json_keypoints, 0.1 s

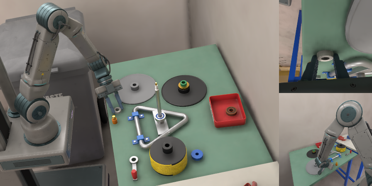R 390 88 17, 28 -61 -74, 91 41 0, 30. Camera 591 -1305 1379, -5 73 -68, 99 -5 -12
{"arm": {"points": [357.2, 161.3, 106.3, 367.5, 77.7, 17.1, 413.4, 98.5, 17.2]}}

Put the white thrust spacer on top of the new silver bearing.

{"arm": {"points": [358.2, 160.8, 108.2, 381.9, 83.4, 19.1, 400.8, 92.0, 19.1]}}
